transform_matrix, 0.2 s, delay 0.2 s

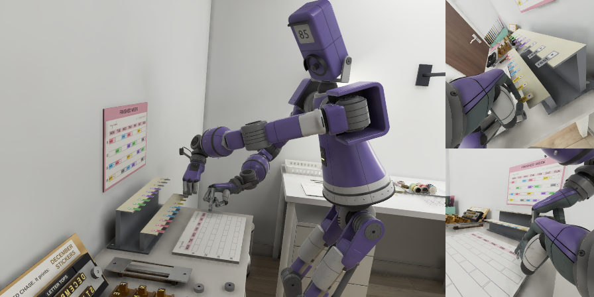R 461 38 40, 35 60 -72, 87 8 49, 0, tips 21 45 81, 17 48 125, 6 43 74, -10 40 66. L 551 -2 63, 1 5 -100, -21 -98 -5, 1, tips 17 -34 106, 19 -56 108, 7 -43 69, -10 -41 60. Base. Camera 520 1203 519, -7 -98 -21, -100 6 8
right matrix: -0.357 0.866 0.349 0.461 0.794 0.085 0.602 0.038 0.492 0.492 -0.718 0.040; gripper: 0.000; thumb: 0.021 0.045 0.081; index: 0.017 0.048 0.125; middle: 0.006 0.043 0.074; ring: -0.010 0.040 0.066
left matrix: 0.978 -0.206 0.011 0.551 -0.207 -0.977 0.046 -0.002 0.002 -0.048 -0.999 0.063; gripper: 0.001; thumb: 0.017 -0.034 0.106; index: 0.019 -0.056 0.108; middle: 0.007 -0.043 0.069; ring: -0.010 -0.041 0.060
base: 0.000 0.000 0.000

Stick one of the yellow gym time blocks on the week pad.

right matrix: -0.357 0.866 0.349 0.461 0.794 0.085 0.602 0.039 0.492 0.492 -0.718 0.041; thumb: 0.021 0.044 0.080; index: 0.018 0.048 0.124
left matrix: 0.841 -0.541 0.025 0.534 -0.542 -0.839 0.056 0.031 -0.009 -0.061 -0.998 0.079; gripper: 0.000; thumb: 0.017 -0.036 0.105; index: 0.019 -0.053 0.107; middle: 0.007 -0.044 0.068
